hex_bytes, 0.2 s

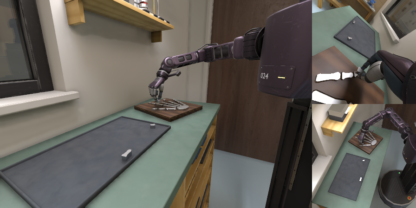R 4 179 748, 0 100 0, -69 -1 -72, 2, tips 13 29 104, 13 50 105, 6 37 59, -9 34 52, -18 33 47. Base. Camera 260, -1 26 97, 100 2 0

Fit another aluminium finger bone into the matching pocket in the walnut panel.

6C36087FD8017FD8E0FFF800800800800800800800800800800800800800800800800800800
